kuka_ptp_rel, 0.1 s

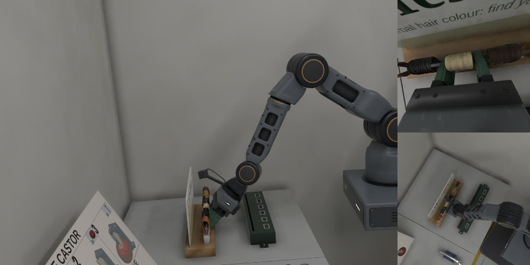R joints -14 45 107 24 -17 164, 616 117 53, 69 5 -72, 8 -100 0, 39. Torso joints 559. Camera 451 1373 602, 13 -97 -22, -99 -11 -10

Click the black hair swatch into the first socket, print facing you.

PTP_REL {A1 -0.18, A2 -2.46, A3 1.52, A4 1.71, A5 0.50, A6 -1.69}
